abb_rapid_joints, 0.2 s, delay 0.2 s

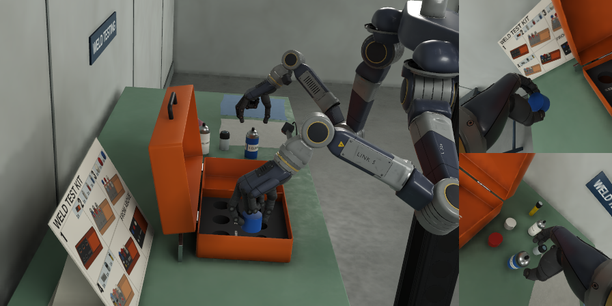R joints 35 17 3 110 21 -96 -29, 432 -371 152, 0 0 -100, 100 0 0, 65, tips 15 8 125, 23 87 126, 6 89 125, -10 40 65, -21 39 59. L joints 83 59 -72 104 49 -78 20, 474 403 212, 0 0 -100, -98 -18 0, 37, tips 14 -20 124, 24 -72 125, 6 -72 125, -10 -43 56, -22 -42 51. Torso joints 636. Base. Camera 569 1501 837, -3 -92 -40, -100 0 7
T_ROB_R: MoveAbsJ [34.7,16.8,2.6,110.1,21.0,-95.6,-29.4], vmax, fine, tool0;
T_ROB_R: g_MoveTo 64.7;
T_ROB_R: Set_thumb [15.1,8.1,124.7];
T_ROB_R: Set_index [23.4,87.2,125.6];
T_ROB_R: Set_middle [6.3,88.6,125.2];
T_ROB_R: Set_ring [-9.5,40.2,65.2];
T_ROB_R: Set_little [-20.9,39.0,59.1];
T_ROB_L: MoveAbsJ [83.1,59.1,-72.2,104.3,49.3,-77.5,19.9], vmax, fine, tool0;
T_ROB_L: g_MoveTo 36.8;
T_ROB_L: Set_thumb [14.4,-20.0,124.4];
T_ROB_L: Set_index [23.5,-71.8,125.4];
T_ROB_L: Set_middle [6.1,-71.9,125.5];
T_ROB_L: Set_ring [-10.1,-42.8,55.6];
T_ROB_L: Set_little [-22.1,-42.2,50.7];
Set_torso [635.9];
Set_base [0.0,0.0,0.0];

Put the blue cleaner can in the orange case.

T_ROB_R: MoveAbsJ [34.5,12.5,2.8,107.5,21.1,-89.0,-31.8], vmax, fine, tool0;
T_ROB_R: g_MoveTo 62.7;
T_ROB_R: Set_thumb [15.1,7.4,124.4];
T_ROB_R: Set_index [23.5,85.3,125.3];
T_ROB_R: Set_middle [6.3,85.1,125.2];
T_ROB_R: Set_ring [-9.8,40.2,65.9];
T_ROB_R: Set_little [-21.4,39.0,60.1];
T_ROB_L: g_MoveTo 21.8;
T_ROB_L: Set_thumb [14.9,-33.5,121.3];
T_ROB_L: Set_index [22.8,-63.9,123.4];
T_ROB_L: Set_middle [6.0,-65.6,123.9];
T_ROB_L: Set_ring [-10.6,-42.4,56.0];
T_ROB_L: Set_little [-21.7,-42.2,50.7];
Set_base [0.1,-0.1,0.0];
